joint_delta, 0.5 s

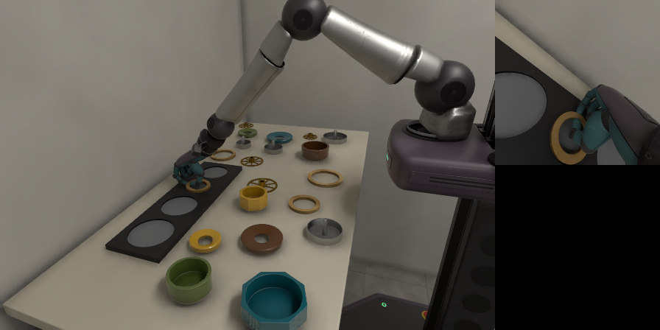R joints -13 63 -8 77 49 2 -39, 712 95 11, 3 0 -100, 100 4 3, 2, tips 18 34 106, 18 57 108, 6 45 63, -10 43 56, -22 42 51. Torso joints 728. Base. Camera 191 835 490, 36 -83 -42, -93 -38 -5

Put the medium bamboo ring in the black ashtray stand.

R500500499500500501500509t500495500i499508500m500499506r500498508l501498507 B500500500
